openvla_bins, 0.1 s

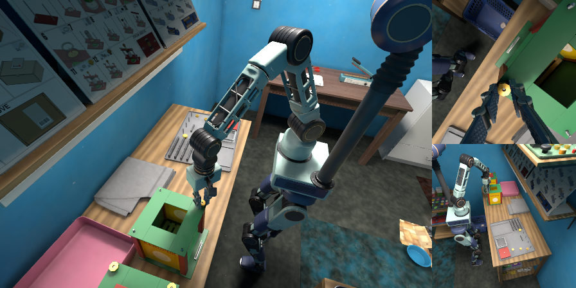R -49 204 787, -7 74 67, -83 33 -45, 22. Base. Camera 928, 7 -73 -68

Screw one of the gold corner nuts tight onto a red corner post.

128 128 128 125 160 157 18 128 128 128
